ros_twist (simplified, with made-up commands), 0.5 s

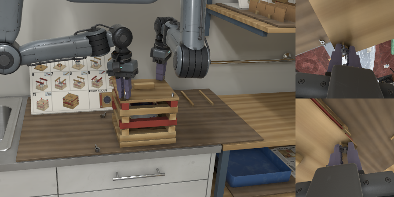R 290 -216 215, 10 1 -100, 88 -47 8, 15. L 99 -56 214, 2 -9 -100, -44 -89 7, 15. Base. Camera -1067 40 680, 91 -14 -38, -14 -99 4

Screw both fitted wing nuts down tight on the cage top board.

right_twist: {linear: {x: 0.001, y: 0.000, z: 0.000}, angular: {x: 0.22, y: 0.03, z: -2.03}}
right_gripper: {position: 0.010}
left_twist: {linear: {x: 0.001, y: 0.001, z: 0.000}, angular: {x: 0.05, y: -0.22, z: -2.03}}
left_gripper: {position: 0.010}
cmd_vel: {linear: {x: 0.000, y: 0.000}, angular: {z: 0.000}}
